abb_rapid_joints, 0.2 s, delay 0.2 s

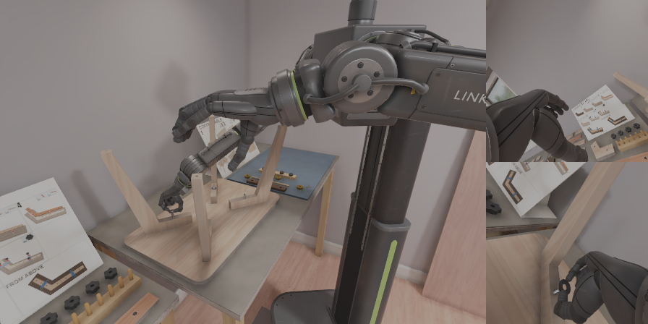R joints 45 5 -68 46 8 -55 75, 601 -78 78, 0 0 -100, 96 -29 0, 9, tips 15 23 91, 15 53 92, 5 37 54, -8 34 48, -18 34 44. L joints 110 114 -105 128 90 -30 -5, 419 379 480, 50 -15 -85, -81 26 -52, 67, tips 12 1 105, 17 -79 106, 3 -79 105, -11 -79 102, -23 -80 90. Torso joints 896. Base. Camera 394 726 605, -6 -92 -39, -100 7 -1
T_ROB_R: MoveAbsJ [44.8,4.9,-67.9,46.1,8.0,-55.3,74.8], vmax, fine, tool0;
T_ROB_R: g_MoveTo 9.5;
T_ROB_R: Set_thumb [14.7,23.1,90.8];
T_ROB_R: Set_index [14.9,53.4,91.9];
T_ROB_R: Set_middle [5.4,36.8,54.4];
T_ROB_R: Set_ring [-8.2,34.5,48.5];
T_ROB_R: Set_little [-18.3,34.1,43.9];
T_ROB_L: MoveAbsJ [110.1,114.0,-105.2,128.4,90.3,-29.5,-4.6], vmax, fine, tool0;
T_ROB_L: g_MoveTo 66.7;
T_ROB_L: Set_thumb [12.3,0.6,104.6];
T_ROB_L: Set_index [17.5,-78.7,105.8];
T_ROB_L: Set_middle [3.0,-78.9,105.1];
T_ROB_L: Set_ring [-10.8,-78.8,102.4];
T_ROB_L: Set_little [-23.0,-80.1,89.8];
Set_torso [896.0];
Set_base [0.0,0.0,0.0];

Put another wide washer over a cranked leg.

T_ROB_R: MoveAbsJ [44.8,3.9,-67.8,43.6,7.5,-53.8,75.3], vmax, fine, tool0;
T_ROB_R: g_MoveTo 0.0;
T_ROB_R: Set_thumb [14.3,25.2,89.0];
T_ROB_R: Set_index [15.7,48.7,89.2];
T_ROB_R: Set_middle [5.4,36.9,54.4];
T_ROB_R: Set_ring [-8.3,34.6,48.4];
T_ROB_R: Set_little [-18.0,34.1,43.8];
T_ROB_L: g_MoveTo 66.8;
T_ROB_L: Set_thumb [12.5,1.0,104.6];
T_ROB_L: Set_index [17.4,-79.1,105.8];
T_ROB_L: Set_ring [-10.8,-78.8,102.3];
T_ROB_L: Set_little [-23.1,-79.7,89.9];
Set_base [-0.1,0.0,0.0];
